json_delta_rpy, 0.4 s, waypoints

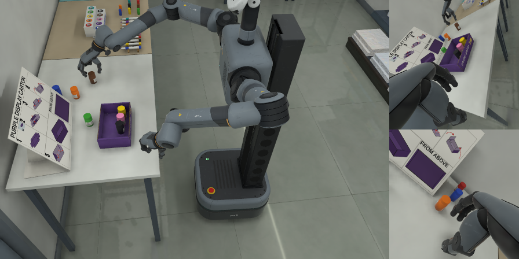R 762 -227 916, 0 0 -100, 98 21 0, 52, tips 17 12 123, 27 81 125, 6 81 124, -13 40 67. L 437 323 951, 2 -1 -100, -73 69 -2, 52, tips 16 -12 124, 27 -81 125, 6 -81 124, -13 -40 66. Base. Camera 353 1104 1989, -6 -65 -76, -100 7 2

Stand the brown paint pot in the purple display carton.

{"right": {"position": {"x": 22.7, "y": -46.2, "z": -10.3}, "rotation": {"roll": 0.0, "pitch": -0.2, "yaw": -4.4}, "thumb": {"thumb_x": 0.1, "thumb_y": 0.1, "thumb_z": 0.0}, "index": {"index_x": 0.0, "index_y": 0.6, "index_z": -0.1}, "middle": {"middle_x": 0.0, "middle_y": -0.4, "middle_z": -0.1}, "ring": {"ring_x": -0.1, "ring_y": 0.0, "ring_z": 0.1}}, "left": {"position": {"x": 0.1, "y": 0.2, "z": -0.2}, "thumb": {"thumb_x": 0.1, "thumb_y": 0.2, "thumb_z": 0.0}, "index": {"index_x": 0.3, "index_y": -0.1, "index_z": 0.0}, "ring": {"ring_x": -0.2, "ring_y": 0.0, "ring_z": -0.5}}}
